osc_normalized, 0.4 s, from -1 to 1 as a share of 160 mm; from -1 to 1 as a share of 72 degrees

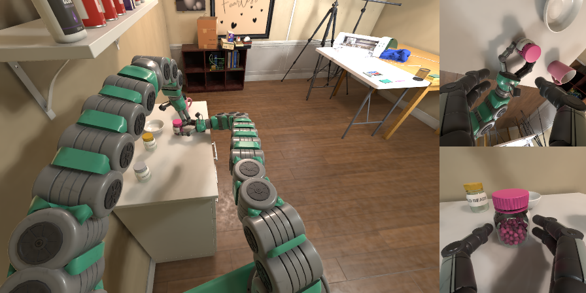R 886 -107 32, 28 94 -17, 96 -28 0, 66, tips 0 -42 145, 12 41 147, -12 41 147. L 804 -117 174, 36 -15 -92, 92 21 32, 75, tips 0 47 145, 12 -46 147, -12 -46 146. Camera 28 -28 677, 68 -25 -68, -34 -94 0

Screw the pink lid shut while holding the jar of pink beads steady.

[-0.089, -0.324, 0.110, -0.046, 0.010, 0.011, -0.42, 0.000, -0.026, 0.000, 0.000, 0.032, 0.000, 0.000, 0.032, 0.000, 0.000, 0.000, 0.000, 0.000, 0.000, 0.000, -0.20, 0.000, 0.000, 0.000, 0.000, 0.000, 0.000, 0.000, 0.000, 0.000]
